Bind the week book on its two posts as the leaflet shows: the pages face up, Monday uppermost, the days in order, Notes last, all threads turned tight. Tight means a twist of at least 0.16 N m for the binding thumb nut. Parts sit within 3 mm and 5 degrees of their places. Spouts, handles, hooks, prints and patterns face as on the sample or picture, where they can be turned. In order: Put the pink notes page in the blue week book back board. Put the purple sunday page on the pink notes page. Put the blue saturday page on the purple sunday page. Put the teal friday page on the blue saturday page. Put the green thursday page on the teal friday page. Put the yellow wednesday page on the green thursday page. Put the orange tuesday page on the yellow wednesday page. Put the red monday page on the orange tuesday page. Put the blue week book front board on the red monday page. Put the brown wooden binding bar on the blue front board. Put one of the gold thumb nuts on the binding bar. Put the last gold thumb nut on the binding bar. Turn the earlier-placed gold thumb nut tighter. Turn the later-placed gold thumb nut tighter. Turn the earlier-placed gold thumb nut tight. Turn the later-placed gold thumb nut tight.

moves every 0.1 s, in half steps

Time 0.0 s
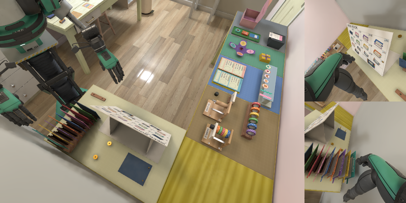C561 R365663322500600500571500429096t515488623i521606624m504606625r487607622l472604602e293678356 L451665378500600500429500570096t515512623i521394624m504394625r487393622l472396602e411668458

hold
R503494500500502497500t500506501i500494501m500494500r500494500l500496502 L500488500
R507484502502502496500t500511501i500489501m500488500r500488500l500491504 L500472500
R514466501504504492500t500511501i500488501m500488500r500488500 L500444500
R521452504503508487500t500512500i500488500m500488500r500488500 L500418500
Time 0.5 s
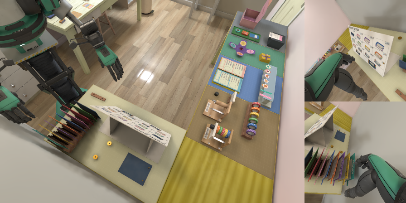C561 R367659322504600502569498428080t515499624i521594626m504595625r488595622l472596606e296677355 L451657378500600500429500570096t515512623i521394624m504394625r487393622l472396602e413665456

R527442504503510485500t500512500i500489500m500488500r500488500l501495503 L500402500
R528440506505510483500t500512500i500489500m500488500r500488500l501491503 L497398500
R524448504504508486500t500513500i500489500m500488500r500488500l501486503e528476480 L497412500
R517462502504506489500t500511500i500489500m500488500r500488500l500484501e509478477 L498434501
R508478501t500510500i500488500m500488500r500488500l500488500e502486483 L500462500
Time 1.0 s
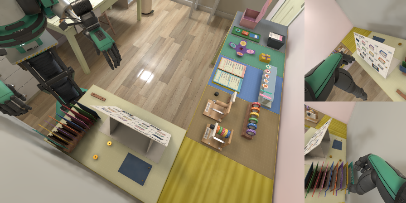C561 R374646323516599504563493423043t515517624i521576626m504576625r488576622l473579609e304671351 L451636378500600500428500570096t515512623i521394624m504394625r487393622l472396602e419653447

Rt500509500i500487500m500488500r500488500l500490500e501496494
Rt500509500i500487500m500488500r500488500l500488500
Rt500510500i500494500m500490500r500495500l500488500
Rt500510500i500494500m500494500r500494500l500495500
Rt500505499i500495499m500498499l500496500
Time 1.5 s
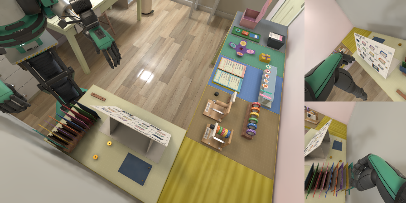C561 R374646324517599504563493423015t515531625i521562626m504561626r487563622l472565609e304671351 L451635378500600500429500570096t515512623i521394624m504394625r487393622l472396602e419651446

Rt500499500i500498500m500499500r500499500l500499500
Rt500501500i500498500r500499500l500498500
Rt501512497i500494498m500496499r500499500l500499500 B500501500
Rt500502500i500499500m500499500 B500504500
Rt501509497i500496498m500497499 B499509499
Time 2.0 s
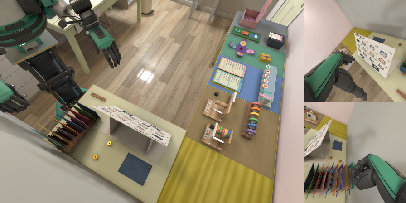C561 R374646324517599504563493423005t515537623i521557625m504558625r488560622l472562609e305671351 L451635378500600500429500570096t515512623i521394624m504394625r487393622l472396602e420652446

Rt499496502i500504501m500501501 B498515498
R504498505 B498519498
B497524498
Rt500498500m500501500 B497528498
B496532497
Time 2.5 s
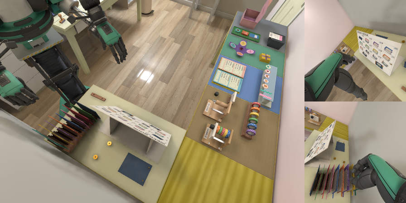C561 R381646333517599504563493422010t515534625i521560625m504559626r488560622l472562609e311671359 L458635387500600500429500570096t515512623i521394624m504394625r487393622l472396602e426652454

B496536497
B496540496
B496544496
B495547496
B494550496
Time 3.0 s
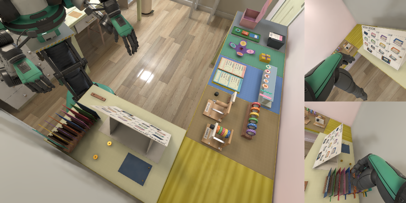C561 R393646349517599504562493422011t515534624i521560625m504559625r488560622l472562609e323671376 L472635402500600500430500571096t515512623i521394624m504394625r487393622l472396602e440652469

B494553495
B495555495
B494557495
B494559495
B494561494
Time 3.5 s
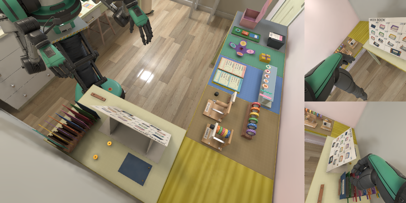C561 R410646370517599503560493420011t515534624i521560625m504559625r488560622l472562609e340671398 L490635422500600500431500573096t515512623i521394624m504394625r487393622l472396602e459652489

L500498503 B494562494
B493562495
B493563495
B493563495
B494562494
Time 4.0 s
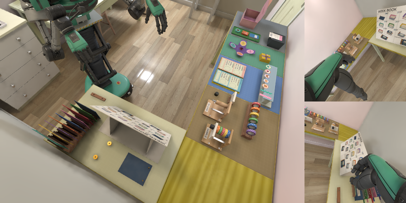C561 R428646392517599503559493419011t515534624i521560625m504559625r488560622l472562609e360671423 L508635442500600500433500574096t515512623i521394624m504394625r487393622l472396602e480651511

B494561494
B494560494
B493558495
B494556496
B494554496
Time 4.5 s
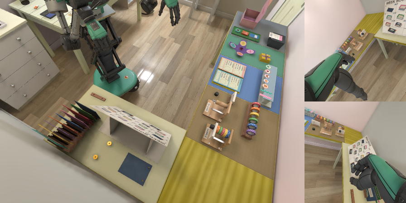C561 R448646416517599503557492418011t515534624i521560625m504559625r488560622l472562609e379671446 L529635464500600500434500575096t515512623i521394624m504394625r487393622l472396602e501651532

B495552495
B495549495
B495546496
B495542497
B496538497
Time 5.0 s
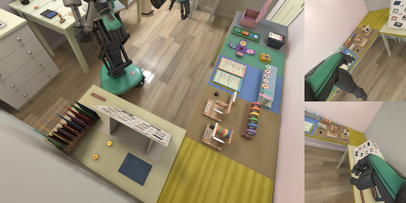C561 R463646432517599502556493417011t515534624i521560625m504559625r488560622l472562609e395671464 L545635480500600500435500576096t515512623i521394624m504394625r487393622l472396602e518651549

B497534497
B497530497
B497526497
B497521498
B498517499
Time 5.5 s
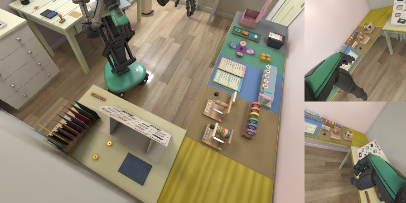C561 R472646442517599502555493417011t515534624i521560625m504559625r488560622l472562609e404671475 L554635488500600500436500577096t515512623i521394624m504394625r487393622l472396602e528651558

B499512499
B500507499
hold
B502500500
B504500499
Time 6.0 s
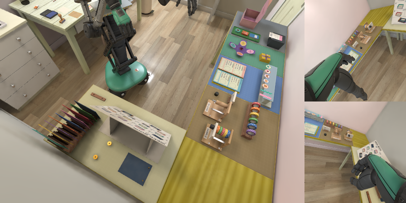C561 R473646443517599502555492417011t515534624i521560625m504559625r488560622l472562609e407671477 L555635489500600500436500577096t515512623i521394624m504394625r487393622l472396602e531651560

B507500498
B510501497
B513501496
B516501496
B519500495
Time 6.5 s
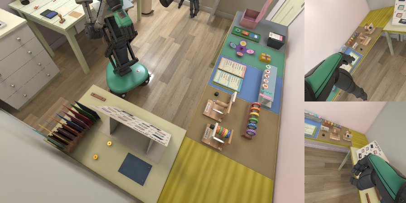C561 R475646439517599502554492416011t515534624i521560625m504559625r488560622l472562609e409671474 L558635484500600500437500578096t515512623i521394624m504394625r487393622l472396602e535651555

B521500494
B523500493
B526500493
B529501492
B531501492
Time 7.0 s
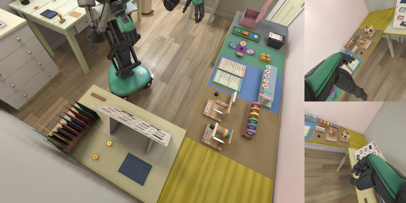C561 R481646427517599502552492415011t515534624i521560625m504559625r488560622l472562609e415671464 L565635470500600500439500579096t515512623i521394624m504394625r487393622l472396602e542651543

B533501491
B535500491
B536500490
B538500490
B540501489
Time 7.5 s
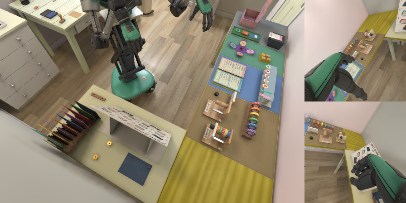C561 R487646412517599501549493413011t515534624i521560625m504559625r488560622l472562609e423671451 L573635453500600500442500581096t515512623i521394624m504394625r487393622l472396602e553651525

B541501489
B542501488
B544500488
B545500488
B545501488
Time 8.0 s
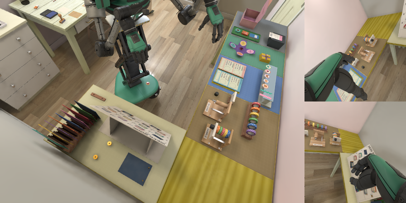C561 R495646393517599500545492411011t515534624i521560625m504559625r488560622l472562609e433671434 L582635430500600500445500584096t515512623i521394624m504394625r487393622l472396602e565651503

B545501487
B546501487
B547500487
B547501488
B546500488
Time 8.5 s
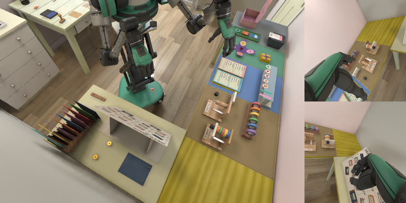C561 R503646370517599500541493409011t515534624i521560625m504559625r488560622l472562609e442671416 L592635402500600500449500586096t515512623i521394624m504394625r487393622l472396602e578651478

B545501488
B545500487
B544501487
B544500488
B543501489
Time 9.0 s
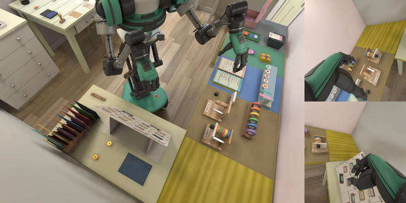C561 R509646349517599499537493407011t515534624i521560625m504559625r488560622l472562609e450671398 L599635377500600500453500588096t515512623i521394624m504394625r487393622l472396602e588651454

B541501489
B539501489
B538500489
B537500490
B535501491
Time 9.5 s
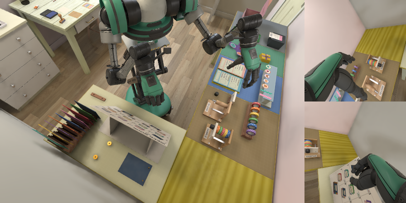C561 R513646331517599498533493406011t515534624i521560625m504559625r488560622l472562609e457671381 L604635356500600500456500590096t515512623i521394624m504394625r487393622l472396602e597651432

B533501491
B530501492
B528500492
B526500493
B524500493
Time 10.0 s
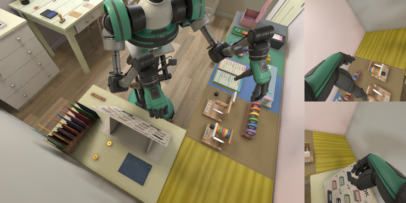C561 R516646317517599498531493405011t515534624i521560625m504559625r488560622l472562609e461671369 L608635339500600500459500591096t515512623i521394624m504394625r487393622l472396602e603651416

B521501495
B518501495
B515500496
B513500496
B510500497
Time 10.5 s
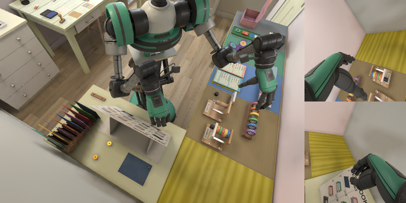C561 R518646309517599497529493405011t515534624i521560625m504559625r488560622l472562609e464671361 L610635330500600500460500592096t515512623i521394624m504394625r487393622l472396602e606651406

B507500498
B504500499
hold
hold
hold
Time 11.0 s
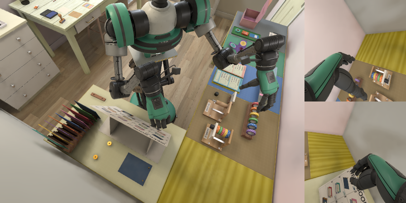C561 R518646308517599497529493405011t515534624i521560625m504559625r488560622l472562609e464671360 L610635329500600500461500592096t515512623i521394624m504394625r487393622l472396602e607651403

hold
hold
hold
hold
hold
R482502499500502496500
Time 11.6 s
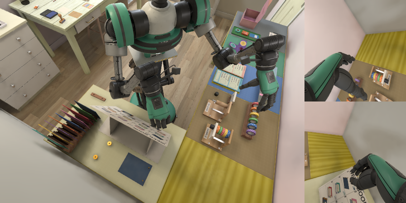C561 R518646308517599497529493405011t515534624i521560625m504559625r488560622l472562609e464671360 L610635329500600500461500592096t515512623i521394624m504394625r487393622l472396602e607651404

R460504494502504492500
R429508489505506487500
R405512487506506480500
R387516491506508476500e429526544
R380516495504512475500e401518549
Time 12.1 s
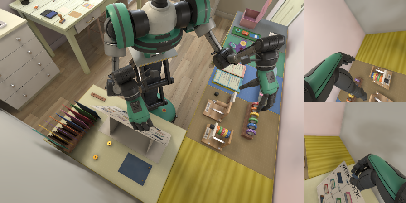C561 R500648306530595500523493403011t515534624i521560625m504560625r488560622l472562609e454676367 L610635329500600500461500592096t515512623i521394624m504394625r487393622l472396602e607652404

R377516500504512475500e389510558
R380516504504512475500e401508570
R382518509504512475500e438514573
R383520514503514474500
R382522521500514475500
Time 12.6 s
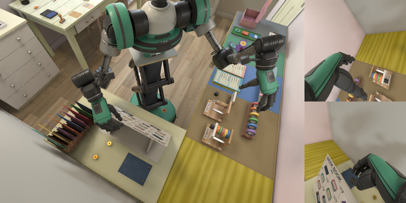C561 R470653307552586498510492401011t515534624i521560625m504560625r488560622l472562609e435680384 L610635329500600500461500592096t515512623i521394624m504394625r487393622l472396602e607651404

R384524526500516475500
R384526531500516475500
R386530534499516477500
R387530537499516477500
R390530541497516476500e496506550
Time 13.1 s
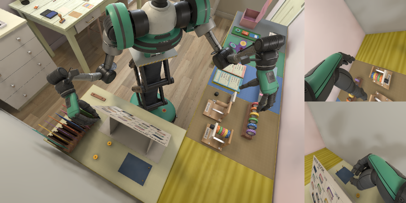C561 R440659314569572488494490401011t515534624i521560625m504560625r488560622l472562609e438685398 L610635329500600500461500592096t515512623i521394624m504394625r487393622l472396602e607651404

R392532544497518476500e491504550
R393532547494518477500
R395532548494518477500
R394530550494518477500
R396532551495518475500
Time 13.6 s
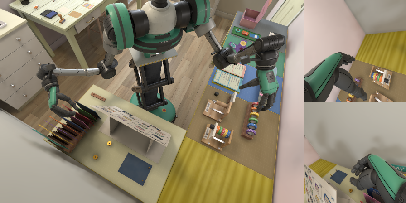C561 R413666326579555473476488404011t515534624i521560625m504560625r488560622l472562609e437685407 L610635329500600500461500592096t515512623i521394624m504394625r487393622l472396602e607651404

R397532552495518475500
R396532553494518477500
R398530554494518477500
R399532557495518475500
R400532555495518475500
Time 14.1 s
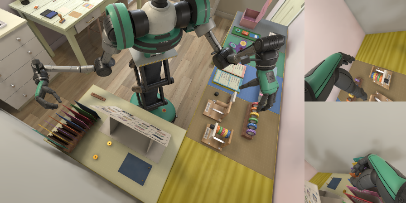C561 R387674339584534458458491410011t515534624i521560625m504560625r488560622l472562609e431683409 L610635329500600500461500592096t515512623i521394624m504394625r487393622l472396602e607651404

R404530555494518477500
R413528551495518479500
R435520540498514483500
R456514526499510488500
R478506511
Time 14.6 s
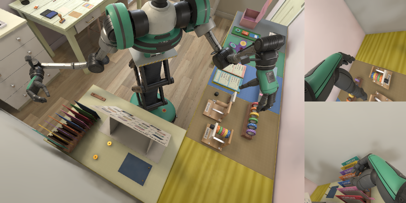C561 R367679350582518445445496416011t515534624i521560625m504560625r488560622l472562609e422678411 L610635329500600500461500592096t515512623i521394624m504394625r487393622l472396602e607651404

R494502503
hold
R502500501500500500500
R500502500 L500500500
R500508500e501508498 L500508500e500508500
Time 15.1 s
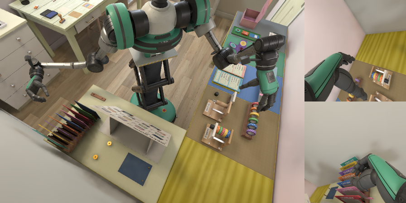C561 R366680351582517445444497417011t515534624i521560625m504560625r488560622l472562609e421677412 L610635329500600500461500592096t515512623i521394624m504394625r487393622l472396602e607651404

R501518498e500518500 L500520500e499522497
R501532498e500534504 L501536498e500538496
R500544500e499542506 L501546498e501548494
R500554500e500546504 L501556498e502556496
R500552500e501544503 L500552500e503554495
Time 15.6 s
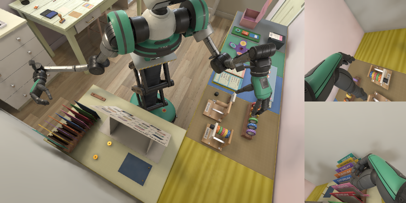C561 R366689351582517445445497417011t515534624i521560625m504560625r488560622l472562609e421685412 L610645328500600500461500592096t515512623i521394624m504394625r487393622l472396602e607662403

R500548500502500501500e500544500 L500550500502500501500e505552496
R500544500e500544500 L502544501e509546496
R500542500e500542500 L502544501e515544497
R500542500e500542500 L500542500e519542499
R500542500e501542498 L500544500e521540500
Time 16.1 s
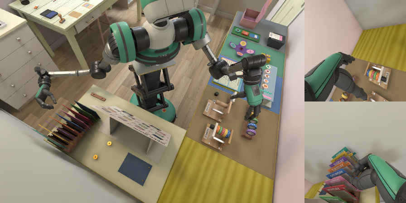C561 R366701351582518445445497417011t515534624i521560625m504560625r488560622l472562609e421696412 L610657328499600501461499592096t515512623i521394624m504394625r487393622l472396602e610674402

R500544500e501542498 L500544500e523540503
R500542500e501542498 L500542500e524538502
R500542500e501542498 L500542500e524538502
R500540500e501542498 L499542502e524538502
R500540500e501542498 L499538502e525536500
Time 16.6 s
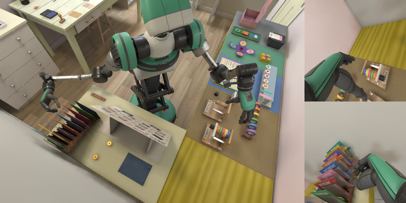C561 R366712351582518445444497417011t515534624i521560625m504560625r488560622l472562609e421707412 L610668328500600501461499592096t515512623i521394624m504394625r487393622l472396602e616684403

R500534500e501542498 L499532502e523534494
R500524500498500499500e500536500 L499518502498500499500e519524490
L501504503e512510495
hold
hold
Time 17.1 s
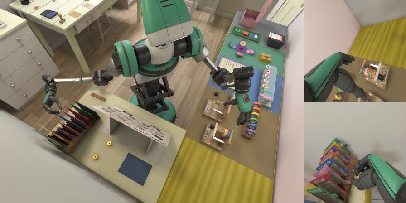C561 R366718351582517445444497417011t515534624i521560625m504560625r488560622l472562609e421714412 L610672328500600500461500592096t515512623i521394624m504394625r487393622l472396602e620689401

hold
hold
E498500
E485499
E461496
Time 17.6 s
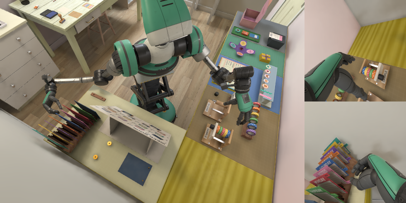C561 R366718351582517445444497417011t515534624i521560625m504560625r488560622l472562609e421714412 L610673329500600500461500592096t515512623i521394624m504394625r487393622l472396602e620689402

E428493
E395490
E368488
E348486
E339485
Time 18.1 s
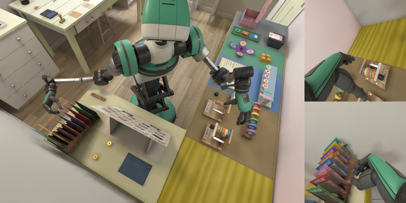C561 R366718351582517445444497417011t515534624i521560625m504560625r488560622l472562609e421714412 L610673329500600500461500592096t515512623i521394624m504394625r487393622l472396602e620689402

E340485
E352486
E374488
E403491
E439494
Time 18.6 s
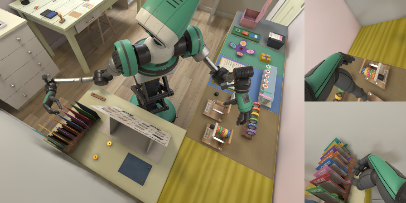C561 R366718351582517445444497417011t515534624i521560625m504560625r488560622l472562609e421714412 L610673329500600500461500592096t515512623i521394624m504394625r487393622l472396602e620689402

hold
hold
hold
hold
hold
hold
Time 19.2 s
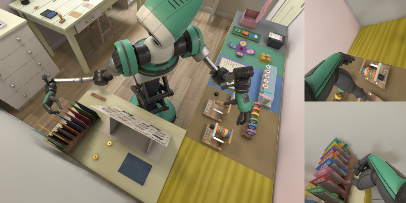C561 R366718351582517445444497417011t515534624i521560625m504560625r488560622l472562609e421714412 L610673329500600500461500592096t515512623i521394624m504394625r487393622l472396602e620689402

R504512498
R512522495
R522524489
R528518484500502500500
R534510481 L500500500
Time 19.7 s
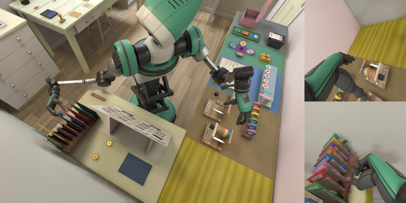C561 R371722348581517444444497417011t515534624i521560625m504560625r488560622l472562609e425717411 L610673329500600500461500592096t515512623i521394624m504394625r487393622l472396602e620689402

R535504482
R538500482
R536500481
R532500483
R527500486
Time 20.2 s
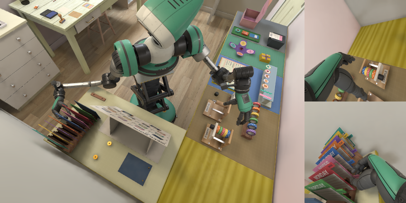C561 R379723344581517444444497417011t515534624i521560625m504560625r488560622l472562609e434722411 L610673329500600500461500592096t515512623i521394624m504394625r487393622l472396602e620689402

R519500492
hold
hold
hold
Rt500501500i500499500m500499500r500498500l500498500
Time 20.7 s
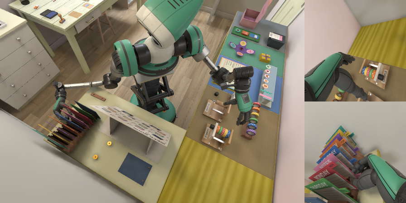C561 R381723343581517444444497417011t515534624i521560625m504559625r488560622l472562609e436723411 L610673329500600500461500592096t515512623i521394624m504394625r487393622l472396602e620689402

Rt500505500i500495500m500495500r500494500l500494500
hold
Rt500504500i500495500m500494500r500494500l500494500
Rt500504500i500494500m500499500r500495500l500495500
Rt500504500i500499499
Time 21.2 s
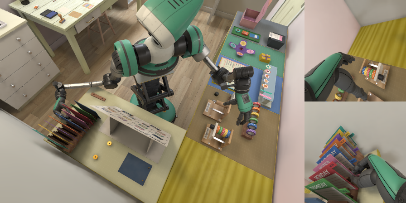C561 R381723343581517444444497417001t515539624i521554626m504555626r487552622l472554610e436722411 L610673329500600500461500592096t515512623i521394624m504394625r487393622l472396602e620689402

Rt500504500i500500499
R500498500499500502500t501510496i499492497m500495498r500496499l501496500
R497498497496498502500t503525488i498482493m501490495
R497498497496498502500t506536478i498474488m501486493r500497500
R500500497497500500500t506537477
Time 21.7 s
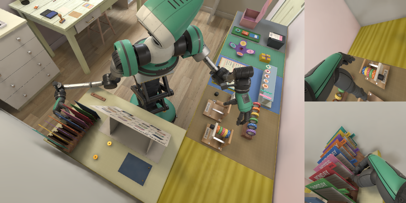C561 R381722342581517445445495417000t515542624i519553626m504553625r487547622l473550610e435722411 L610673329500600500461500592096t515512623i521394624m504394625r487393622l472396602e620689402

Ri501475488
hold
R498498499
R492494504i498475487
R481486510
R476476514
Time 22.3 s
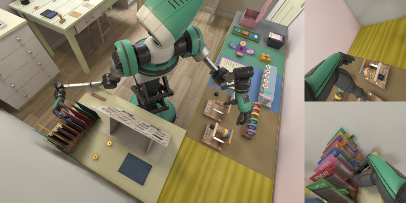C561 R380721343581517444444494417000t516542623i521553626m504553625r487547622l473549610e434722411 L610673329500600500461500592096t515512623i521394624m504394625r487393622l472396602e620689402

R477466512
R484456510
R488448508
R473444517501500496500
R449442531502500491500
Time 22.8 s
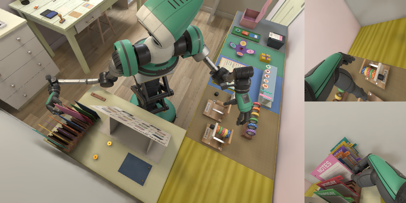C561 R374710346581516444444495417000t516543623i521553626m504554625r487547622l473549610e428718412 L610673329500600500461500592096t515512623i521394624m504394625r487393622l472396602e620689402

R434436539507500485500
R435430542511500480500
R475424518515500479500
R528424484519500480500
R571434460521498484500t504535479m501487493
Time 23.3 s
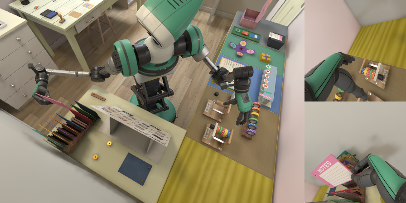C561 R365692352583509445444513418000t516543623i521553626m504554626r487547622l473549610e417710415 L610673329500600500461500592096t515512623i521394624m504394625r487393622l472396602e620689402

R586444452520498488500
R591454448517498488500
R594460448516498490500
R597466448516496490500
R599470449516496490500
